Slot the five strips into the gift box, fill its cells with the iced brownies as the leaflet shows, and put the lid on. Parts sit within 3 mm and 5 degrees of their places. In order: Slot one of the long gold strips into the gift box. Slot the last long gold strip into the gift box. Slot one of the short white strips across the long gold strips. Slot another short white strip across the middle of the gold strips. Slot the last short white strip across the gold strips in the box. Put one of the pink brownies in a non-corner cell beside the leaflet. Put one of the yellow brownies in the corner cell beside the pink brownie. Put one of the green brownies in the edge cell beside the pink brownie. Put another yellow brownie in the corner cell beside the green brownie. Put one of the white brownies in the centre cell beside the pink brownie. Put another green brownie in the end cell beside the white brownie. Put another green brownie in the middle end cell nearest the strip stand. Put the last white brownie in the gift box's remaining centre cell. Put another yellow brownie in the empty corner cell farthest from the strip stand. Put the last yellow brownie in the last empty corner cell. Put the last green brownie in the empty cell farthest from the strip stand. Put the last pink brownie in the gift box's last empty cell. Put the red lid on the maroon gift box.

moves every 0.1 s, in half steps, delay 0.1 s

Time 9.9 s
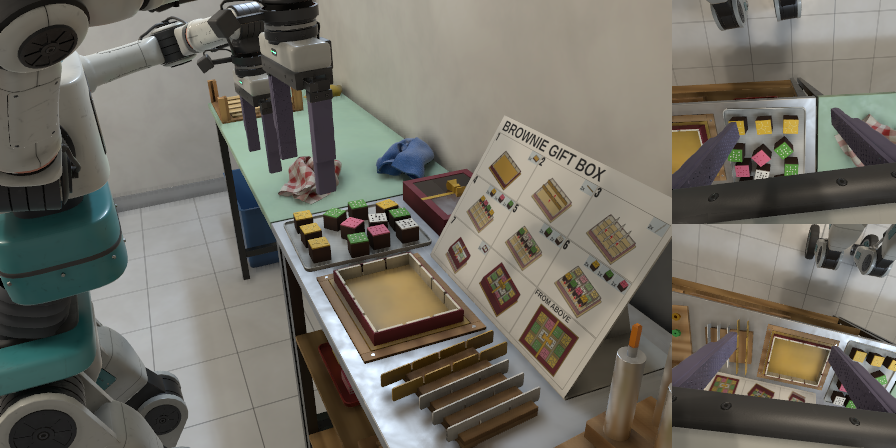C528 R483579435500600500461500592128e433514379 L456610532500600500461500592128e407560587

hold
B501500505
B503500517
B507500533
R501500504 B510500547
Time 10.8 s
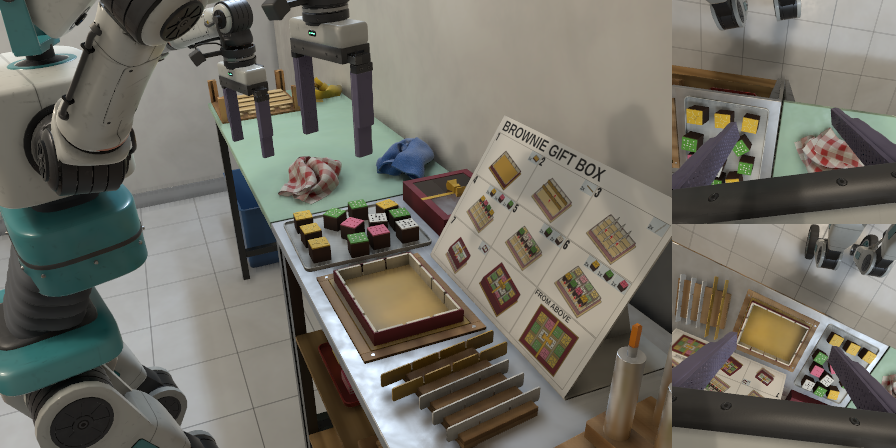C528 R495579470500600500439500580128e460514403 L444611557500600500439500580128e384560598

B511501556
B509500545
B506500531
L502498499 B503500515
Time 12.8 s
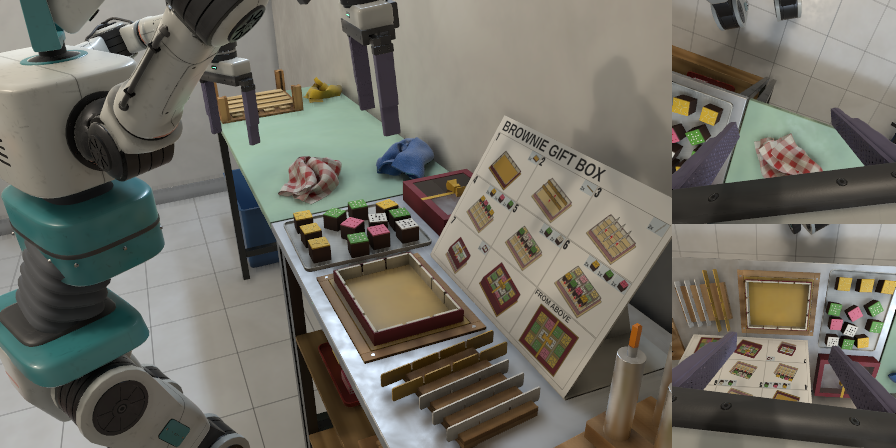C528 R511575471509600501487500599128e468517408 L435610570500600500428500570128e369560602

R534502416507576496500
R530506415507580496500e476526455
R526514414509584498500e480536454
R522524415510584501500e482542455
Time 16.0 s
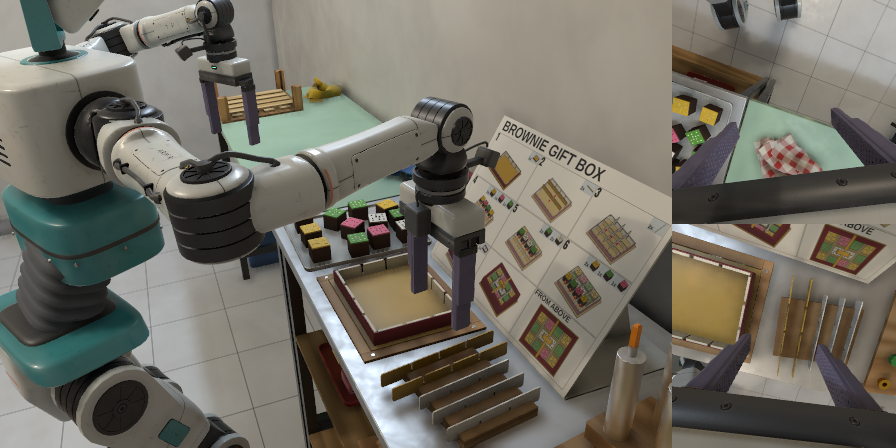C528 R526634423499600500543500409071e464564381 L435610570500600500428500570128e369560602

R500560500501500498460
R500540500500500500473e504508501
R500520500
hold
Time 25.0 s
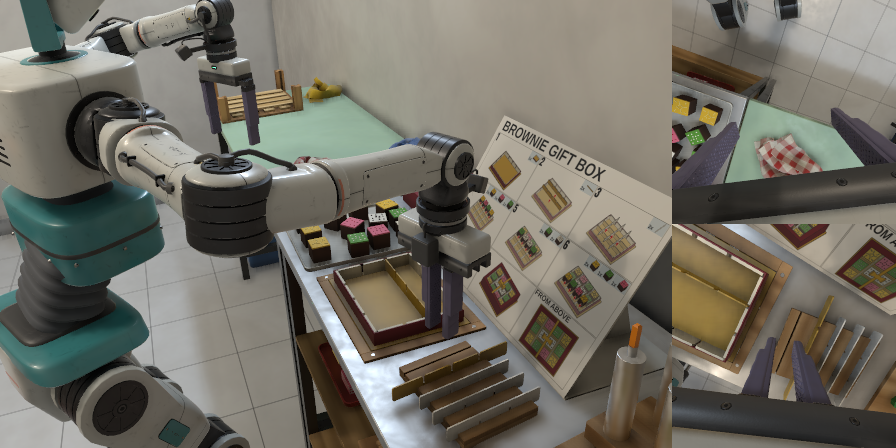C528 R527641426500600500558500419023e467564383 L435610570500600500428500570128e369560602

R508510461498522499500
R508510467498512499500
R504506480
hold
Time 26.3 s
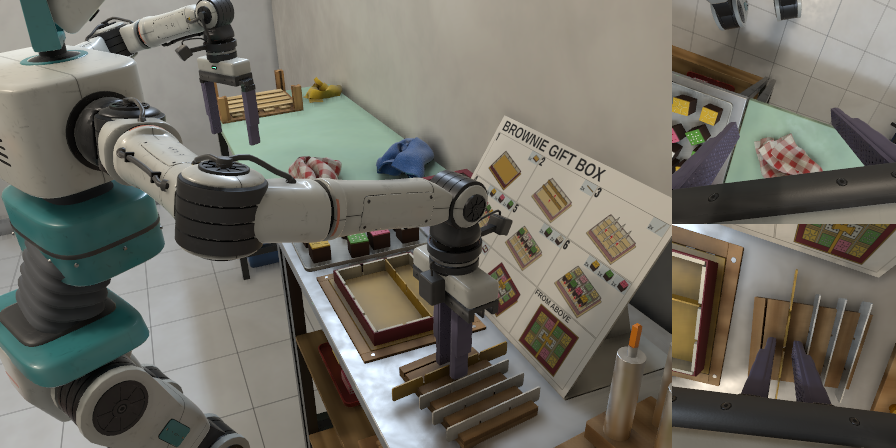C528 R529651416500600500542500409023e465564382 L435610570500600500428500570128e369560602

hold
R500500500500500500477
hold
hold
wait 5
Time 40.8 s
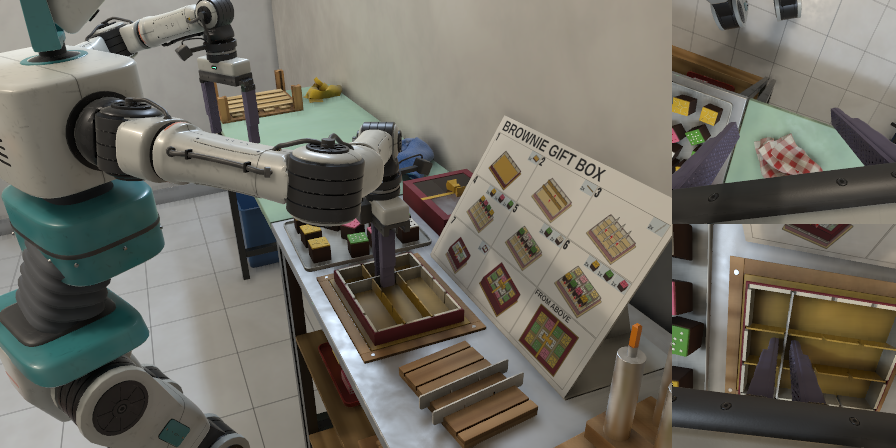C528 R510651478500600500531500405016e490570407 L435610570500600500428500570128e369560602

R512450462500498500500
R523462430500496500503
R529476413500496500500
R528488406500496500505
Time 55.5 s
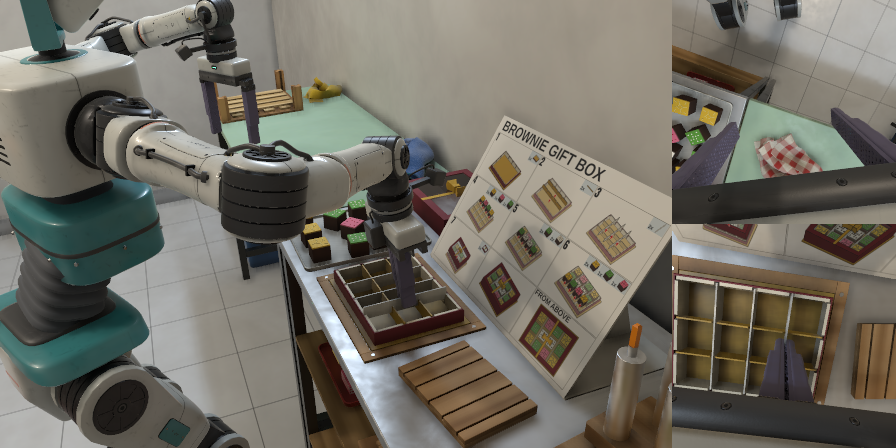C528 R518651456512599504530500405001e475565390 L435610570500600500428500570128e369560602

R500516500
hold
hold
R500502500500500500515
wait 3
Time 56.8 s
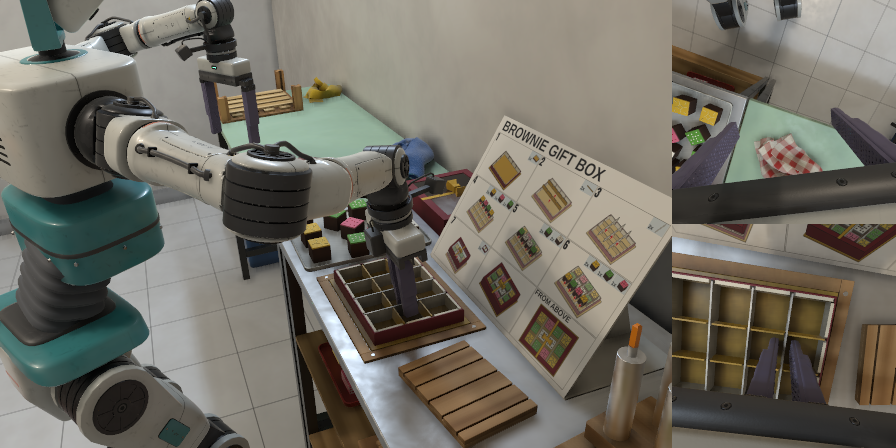C528 R518652456512599504530500405016e475566389 L435610570500600500428500570128e367559602

R490446534499512502500 L430488523
R483460564499522504511 L419486528
R478476581499530504500 L413486532
R476488585499534504508 L413484532
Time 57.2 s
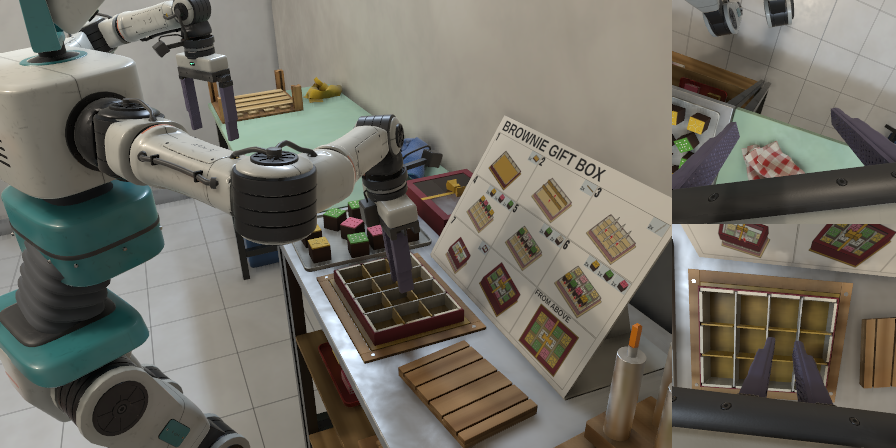C528 R516642463511599503522500402027e479567393 L421608575501600501428500570128e355557606

R476494587500534506500 L411484532e404484507
R475498589500534506507 L411484532e400478499
R475500589501536504500 L409484531
R475500589501536504505 L411486532
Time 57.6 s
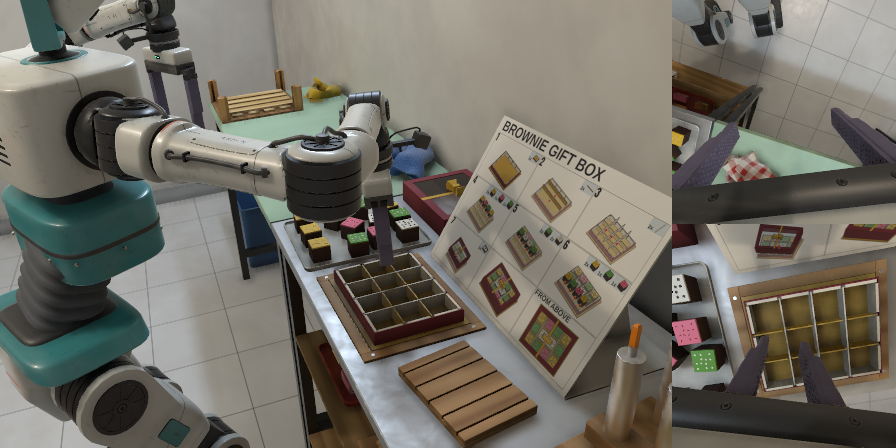C528 R511641483507600499495500400042e491569410 L401604582501600501428500570128e333555608

R473500588501534504500 L416486529
R473502588503534505500e526504581 L423486527
R476504587503536505500e520502585 L439490521
R478504587503536503500 L458494514
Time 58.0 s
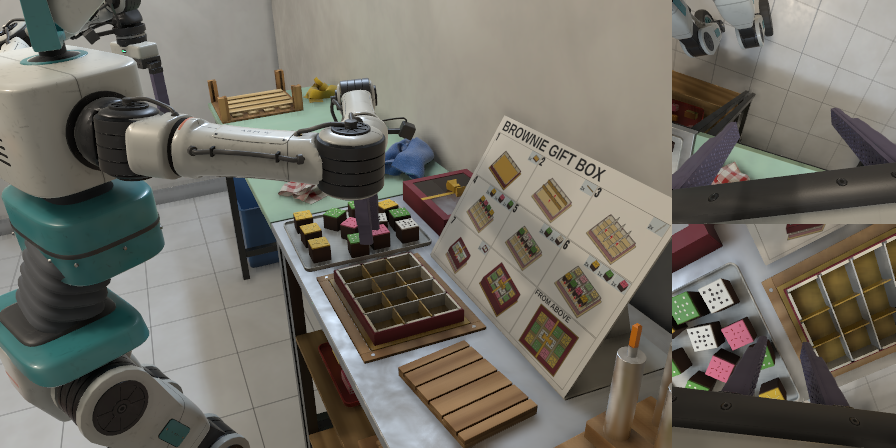C528 R504641505503600499465500406047e500572434 L381601589501600500428500570128e309558603

R476506587503532503500 L479496508499500502500
R478504581503528503500
R483504564501518502500
R488504547502508501500
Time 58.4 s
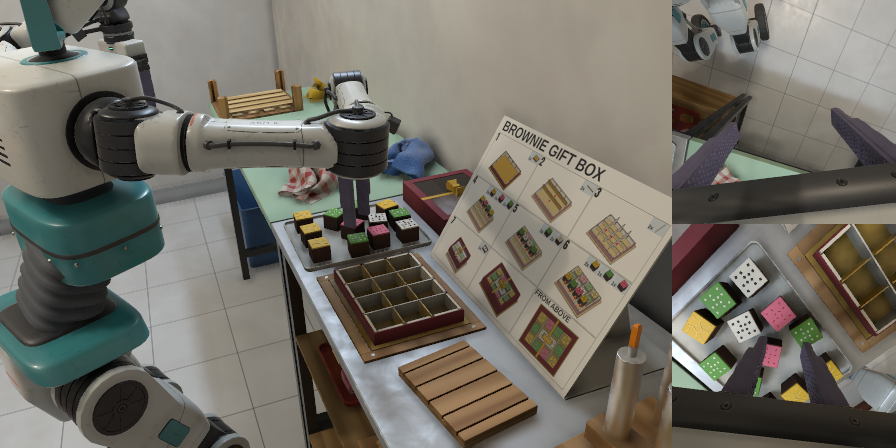C528 R500642522500600499446499416047e501573447 L377600590500600500428500570128e307558602

R492502525
hold
hold
hold
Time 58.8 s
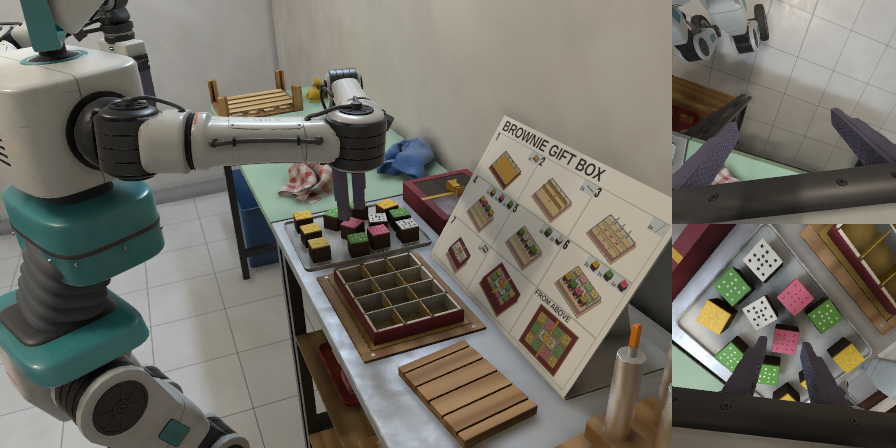C528 R498642528500600500443500418047e500574453 L377600590500600500428500570128e307558603

hold
R501516498
R499530498500500500497
R499532498
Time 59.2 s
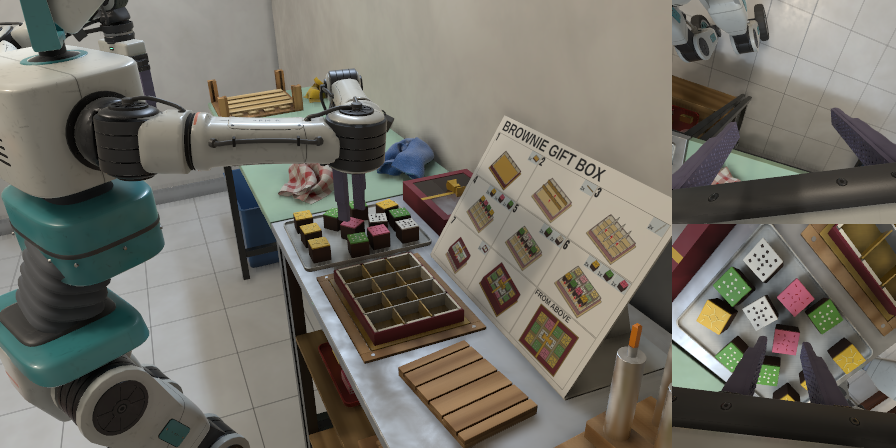C528 R498644528500600500443500418047e500575453 L377600590500600500428500570128e307558603

R498528499
R500516500
R500504500500500500497
hold
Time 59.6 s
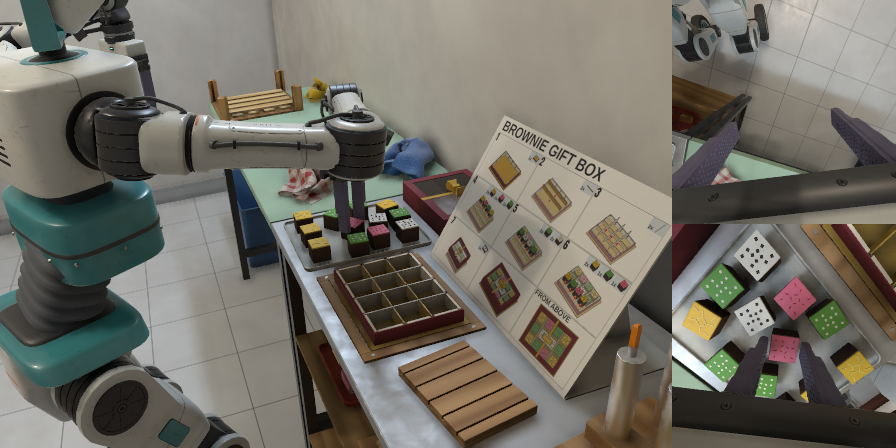C528 R497649527500600500443500418044e500577453 L377600590500600500428500570128e307558603

R500500500500500500497
hold
R500500500500500500497
hold
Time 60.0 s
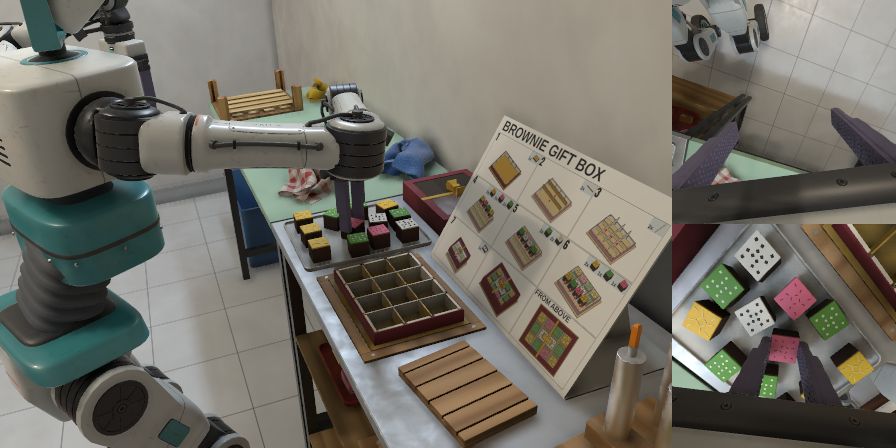C528 R498649527500600500443500418035e500577453 L377600590500600500428500570128e307558603

R500500500500500500497
hold
hold
R500476500
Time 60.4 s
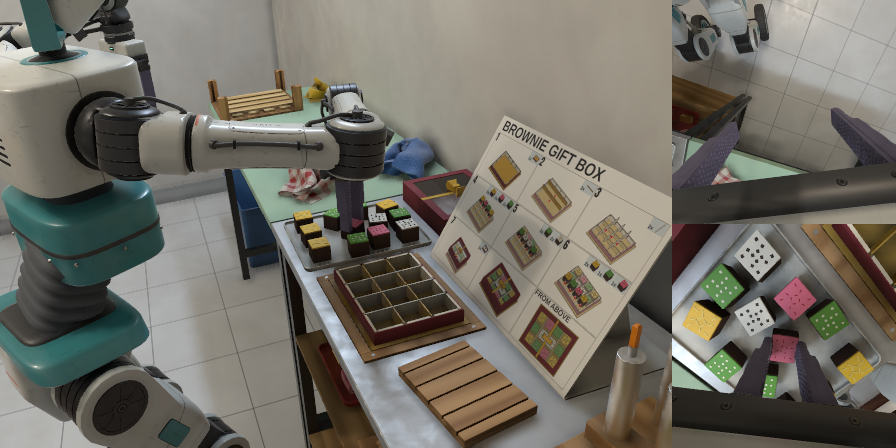C528 R497649527500600500443500418033e500577453 L377600590500600500428500570128e307558603

R500450500
R501428496
R506422487500502500500
R521446458500514500500
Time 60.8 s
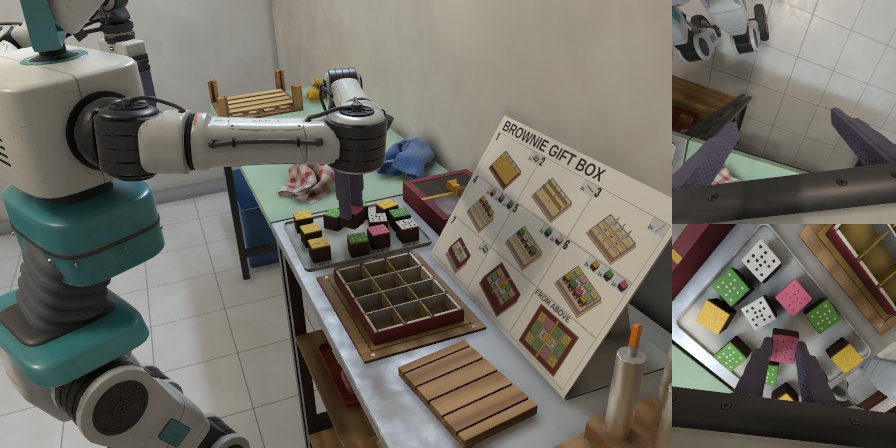C528 R498637527500600500442500418033e501572451 L377600590500600500428500570128e307558603

R536482429500526500500
R544502417500532500500e496490417
R544508415499532502500
R543506415499532502500
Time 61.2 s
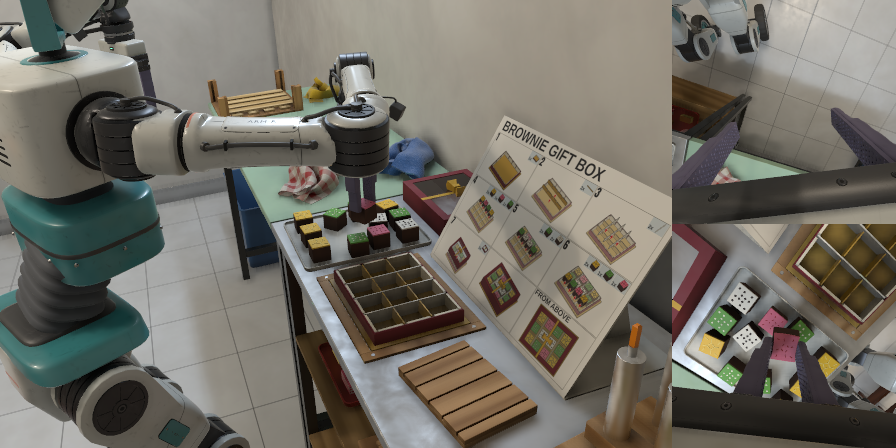C528 R506633511500600501427501431033e500570434 L377600590500600500428500570128e307558603

R543504415498532499500
R543502415498532499500
R542502417500532500500
R541508420500532500500
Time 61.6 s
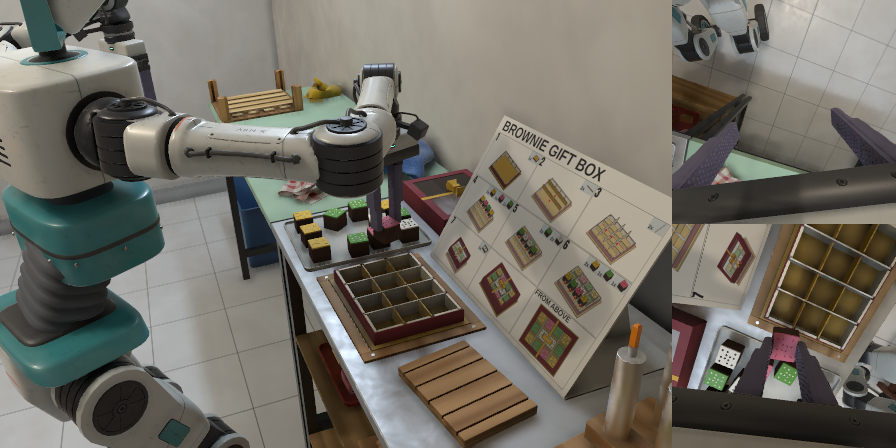C528 R515634492500600501413500451033e495569418 L377600590500600500428500570128e307558603

R537514426498528499500
R529516444498518499500
R519514464
R510508482
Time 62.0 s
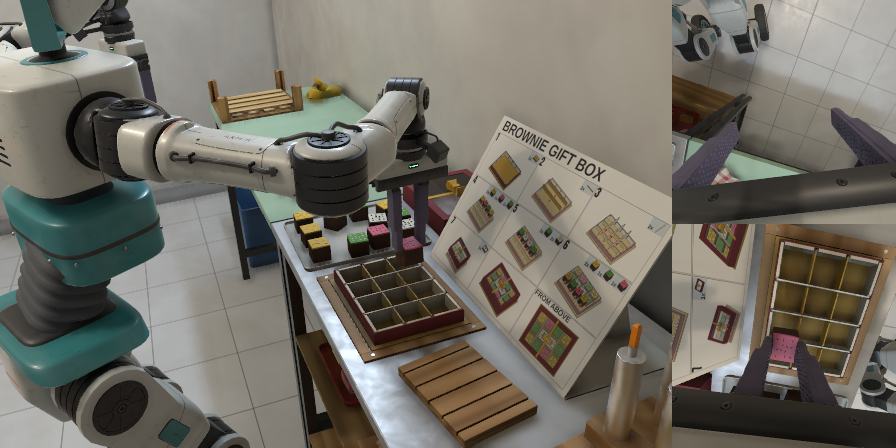C528 R523637478500600500405500468033e491569409 L377600590500600500428500570128e307558603

hold
hold
hold
R500520500500502500500
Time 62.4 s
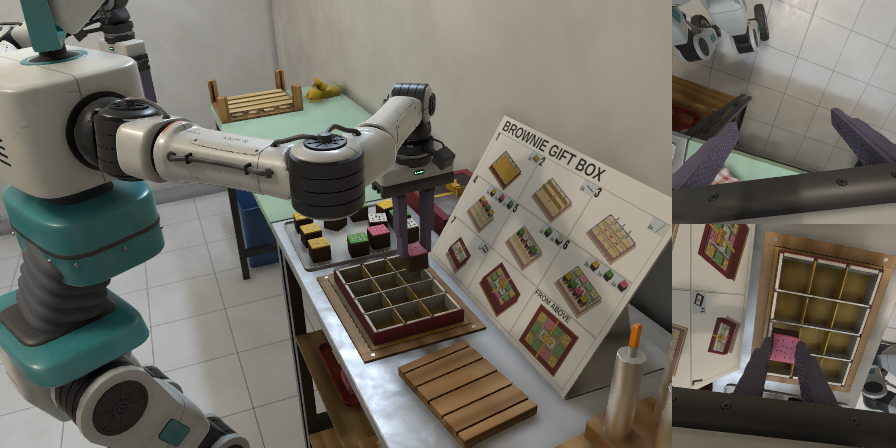C528 R523638477500600500405500467033e491569409 L377600590500600500428500570128e307558603

R501540498
R501542498
R500534500
R499526502
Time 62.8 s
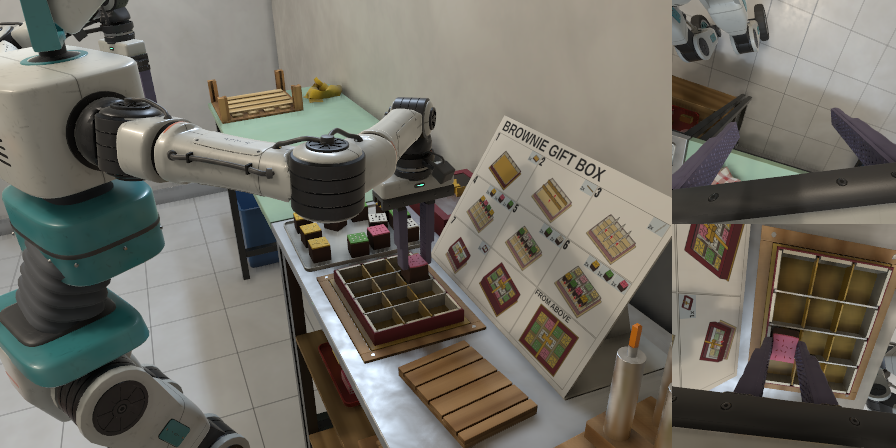C528 R524645476500600500405500468033e491571409 L377600590500600500428500570128e307558603

R500520500500500500506
R500512500
hold
hold
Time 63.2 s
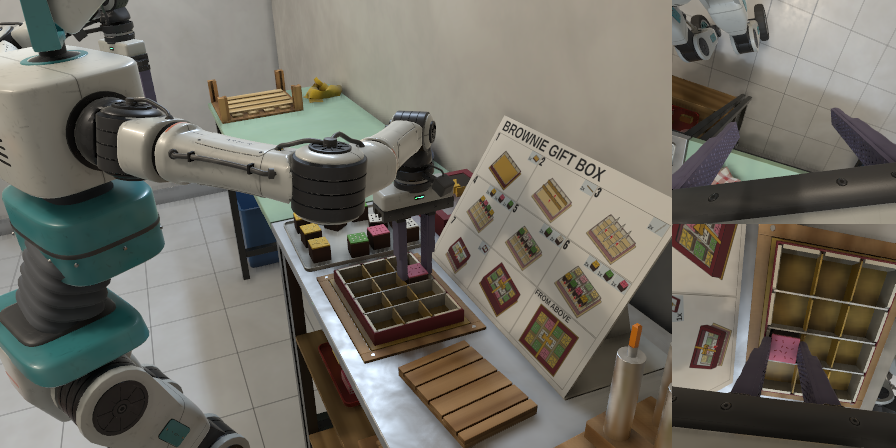C528 R523649477500600500405500468039e491571410 L377600590500600500428500570128e307558603

hold
hold
R500474500
R500450508
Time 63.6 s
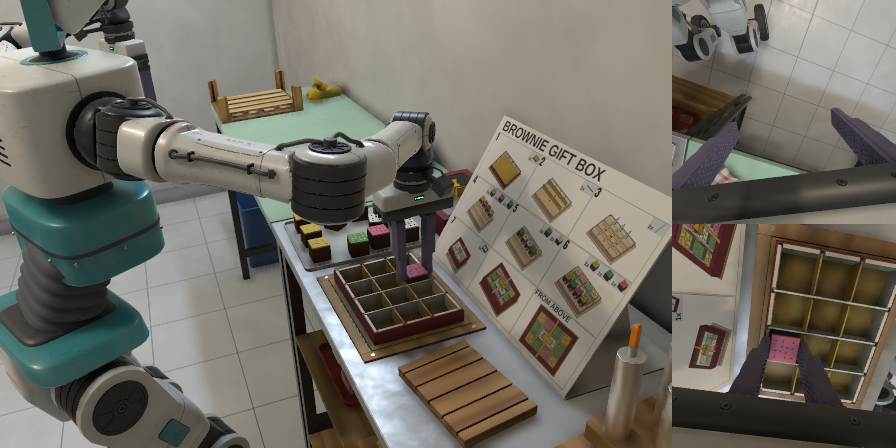C528 R523647476500600500405500468039e491571409 L377600590500600500428500570128e307558603

R496456541500498500500
R491474577499494502504e530496559
R492490596500492500500e535498579
R493500598500492500506e530510586
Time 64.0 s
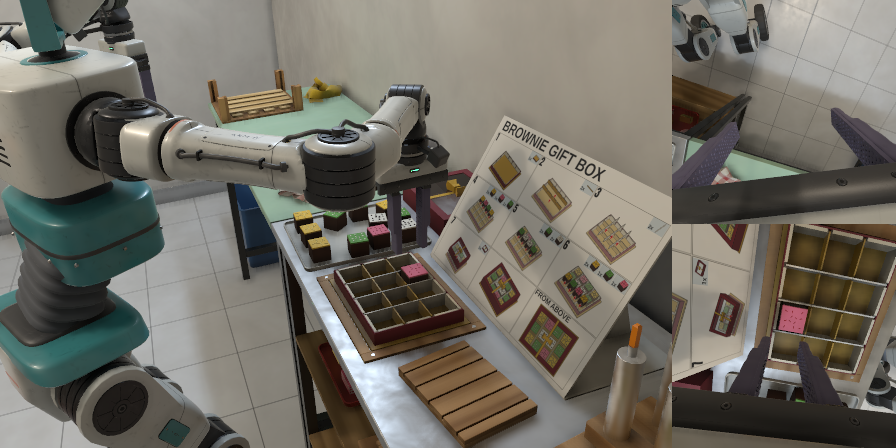C528 R522640491500600500406500465039e496570421 L377600590500600500428500570128e307558603

R491506598500492500500e525510589
R491506600500492500500
R493504600501492498500
R491504600501492498500
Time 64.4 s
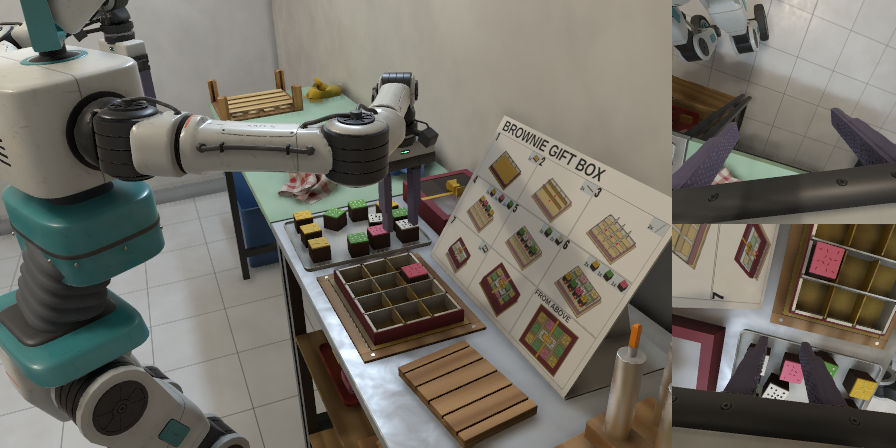C528 R520641510499600499408499460045e500572436 L377600590500600500428500570128e307558603

R491504600502492499500
R491502598502492499503
R493502594500494500500
R492502588500494500500
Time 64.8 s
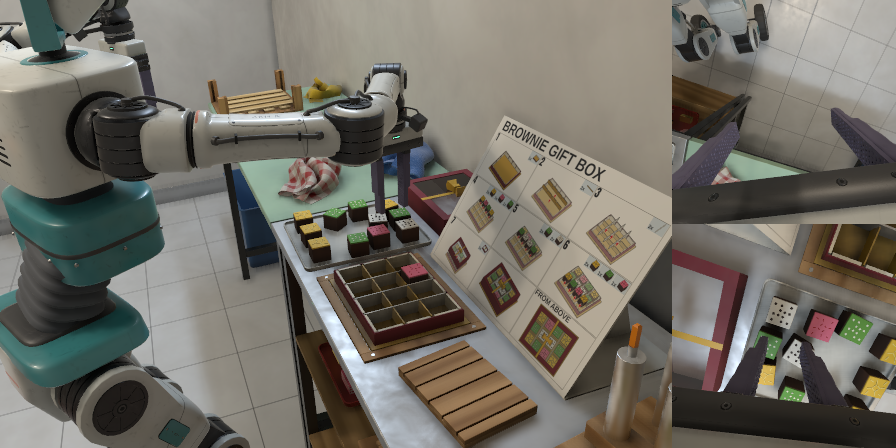C528 R518642532500600499411499454045e500573457 L377600590500600500428500570128e307558603

R494502569502496499500
R498500548503498497497
R501500525
hold
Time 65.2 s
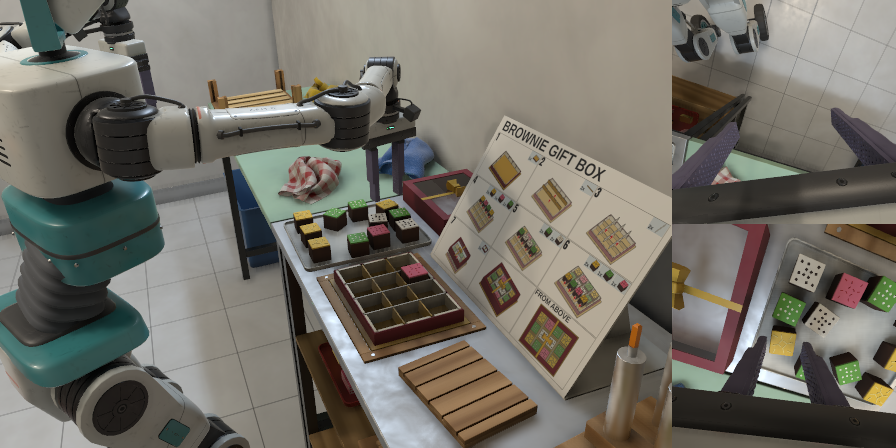C528 R517642546500600500412500452048e496573475 L377600590500600500428500570128e307558603

R500500500500500500496
hold
R500500500500500500503
hold
hold
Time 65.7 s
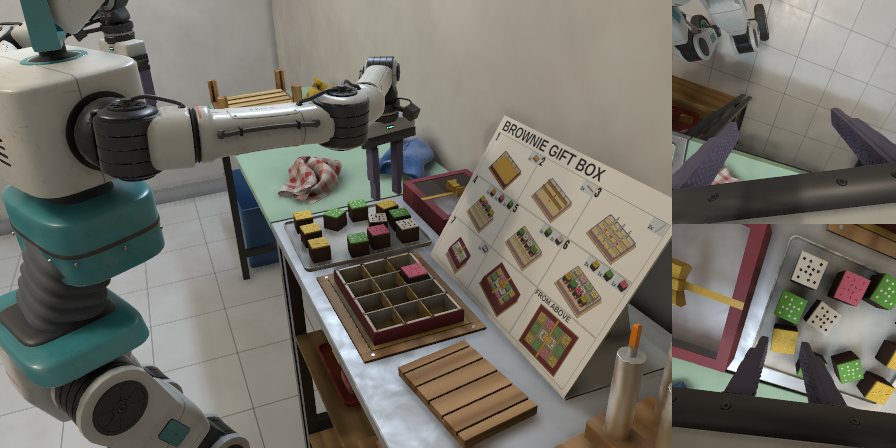C528 R517642546500600500412500452044e496573475 L377600590500600500428500570128e307558603

R500516500
R501532498500502500497
R501534498
R500526500
